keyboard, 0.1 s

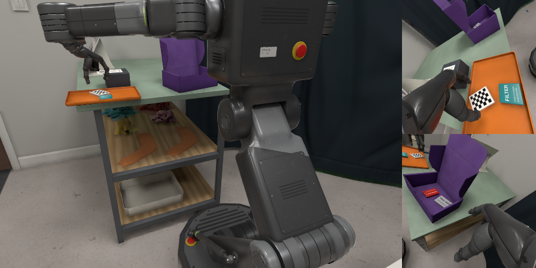R 165 174 1327, -9 98 -19, -89 0 45, 96, tips 15 -12 123, 24 104 125, 6 107 125, -10 40 66, -21 39 59. L -443 256 1029, 0 100 0, -59 0 -81, 70, tips 15 -4 125, 24 -89 126, 6 -89 125, -10 -40 66, -22 -39 59. Base. Camera 1148, 1 44 90, 100 -2 0

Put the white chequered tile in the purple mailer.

L> a1 f9 x1
